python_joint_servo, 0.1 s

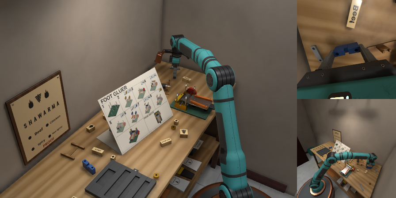R joints 41 28 72 0 80 -63, 714 -576 47, 0 0 -100, -36 93 0, 76. Base. Camera -43 1081 1110, 41 -70 -58, -86 -51 2
arm.servo_j([0.723, 0.488, 1.251, 0.002, 1.396, -1.096])
arm.gripper.move(0.076)
base.move(0.000, 0.000, 0.000)

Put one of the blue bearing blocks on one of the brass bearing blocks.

arm.servo_j([0.721, 0.467, 1.220, 0.002, 1.450, -1.120])
arm.gripper.move(0.064)
